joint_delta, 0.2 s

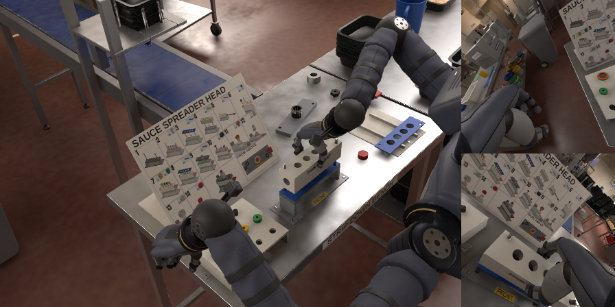R joints 121 17 -98 119 83 -92 112, 434 -10 138, 0 -1 -100, 98 -22 0, 49, tips 15 15 124, 24 79 125, 6 79 126, -10 43 56, -22 41 51. L joints 118 84 -79 97 86 -92 16, 460 499 248, 0 0 -100, -100 -9 0, 14, tips 15 -26 124, 15 -67 125, 6 -43 75, -10 -40 66, -21 -39 60. Torso joints 625. Base. Camera -24 916 1070, 47 -59 -66, -83 -55 -9

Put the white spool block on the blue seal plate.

R486496484513479510519485t502542485i498478496m499477493r500500500l500500500 L500501500501500500500499t500499500i500500500m500500500r500500500l499500500
